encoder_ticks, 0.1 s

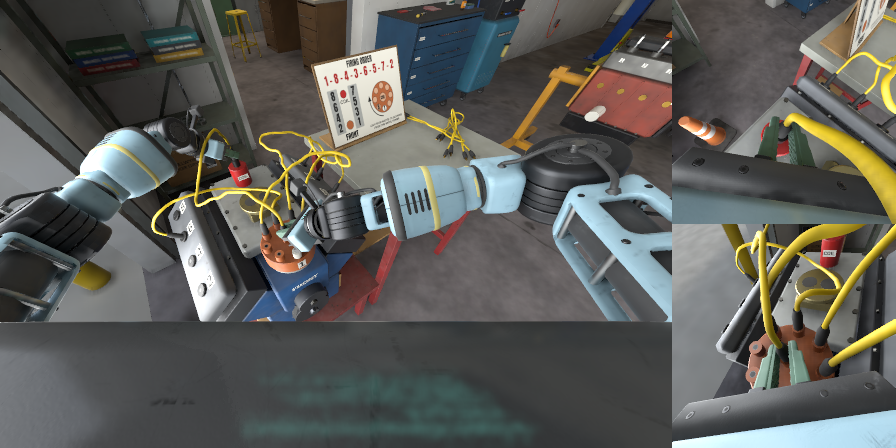R joints 99 15 -110 104 39 -31 56, 441 125 974, 33 69 -64, 90 -43 0, 14. L joints 82 33 -64 44 85 -44 -25, 746 337 981, 66 -30 -69, -42 -91 -1, 15. Torso joints 498. Base. Head 0 52. Camera 116 0 1415, 62 0 -79, 0 -100 0
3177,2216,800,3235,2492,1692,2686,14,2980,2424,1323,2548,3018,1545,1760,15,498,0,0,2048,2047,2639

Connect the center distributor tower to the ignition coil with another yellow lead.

3173,2217,799,3234,2491,1694,2685,26,2978,2417,1326,2533,3022,1546,1748,32,499,0,0,2048,2048,2639
